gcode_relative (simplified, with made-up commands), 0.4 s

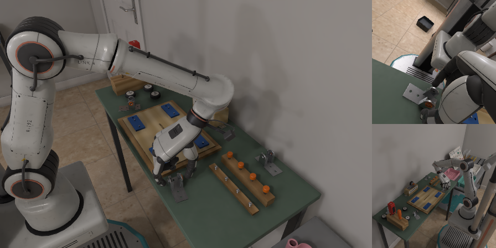R 411 -152 44, -1 0 -100, -98 19 1, 38, tips 21 26 177, 22 107 178, 9 62 106, -14 57 94, -31 56 84. Base. Camera 185 -621 665, 39 68 -62, 85 -52 -3

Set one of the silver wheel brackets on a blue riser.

G91 G1 X0.0 Y0.0 Z0.0 A0.0 B0.0 C0.0 S26.6
M100 (thumb) 0.0 4.3 0.0
M100 (index) 0.1 -5.2 0.0
